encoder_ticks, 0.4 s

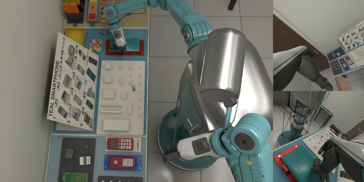R joints 11 69 -16 80 107 -86 -93, 327 -457 889, -12 0 -99, 7 100 -1, 10, tips 17 29 106, 18 64 108, 6 44 74. L joints 166 42 -82 97 121 -115 64, 256 198 1483, 0 0 -100, -100 0 0, 96, tips 15 12 123, 21 -106 124, 4 -106 125. Torso joints 365. Base. Camera 387 268 2296, -4 -32 -95, -97 24 -4
2170,2828,1870,2960,3264,1075,992,10,17,29,106,18,64,108,6,44,74,3932,2530,1111,3153,3427,737,2773,96,15,12,123,21,-106,124,4,-106,125,365,0,0,2048

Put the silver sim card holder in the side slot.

2340,2706,1730,3058,3132,910,937,11,17,28,107,18,62,108,6,44,74,3932,2530,1111,3153,3427,737,2773,96,15,12,123,21,-106,124,4,-106,125,365,0,0,2048
